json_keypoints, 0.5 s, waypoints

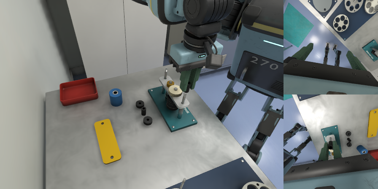R 472 -187 160, 1 1 -100, 86 -51 0, 15. L 482 130 216, 0 0 -100, 0 -100 0, 110. Base. Camera 837 -53 491, -55 -44 -71, -63 77 1
{"right": {"points": [471.7, -187.7, 280.3, 457.4, -178.2, 160.3, 487.3, -195.7, 160.3]}, "left": {"points": [482.4, 129.9, 336.3, 482.5, 65.0, 216.2, 482.4, 195.0, 216.3]}, "base": [0.0, 0.0, 0.000]}

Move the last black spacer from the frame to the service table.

{"right": {"points": [510.7, -132.3, 230.6, 502.4, -127.4, 110.6, 519.8, -137.2, 110.6]}, "left": {"points": [482.6, 130.1, 336.2, 482.7, 65.1, 216.1, 482.6, 195.1, 216.2]}, "base": [-0.1, -0.4, 0.001]}
